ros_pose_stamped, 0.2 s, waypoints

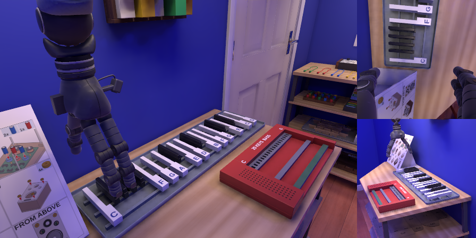R 839 217 162, -1 1 -100, -100 -7 1, 152, tips 0 -92 177, 15 90 178, -15 90 178. Base. Camera 442 356 438, 66 -61 -43, -69 -72 -3
pose: {position: {x: 0.8389, y: 0.2166, z: 0.1619}, orientation: {x: -0.731, y: 0.682, z: 0.004, w: 0.000}}
gripper: {position: 0.1523}
thumb: {thumb_x: 0.0000, thumb_y: -0.0918, thumb_z: 0.1767}
index: {index_x: 0.0152, index_y: 0.0902, index_z: 0.1782}
middle: {middle_x: -0.0152, middle_y: 0.0902, middle_z: 0.1782}
base: {forward: 0.0000, left: 0.0000, turn_left: 0.000}

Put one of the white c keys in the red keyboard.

pose: {position: {x: 0.8572, y: 0.2179, z: 0.1517}, orientation: {x: -0.731, y: 0.682, z: 0.002, w: 0.001}}
index: {index_x: 0.0152, index_y: 0.0901, index_z: 0.1782}
middle: {middle_x: -0.0152, middle_y: 0.0901, middle_z: 0.1782}
base: {forward: -0.0003, left: 0.0000, turn_left: 0.000}
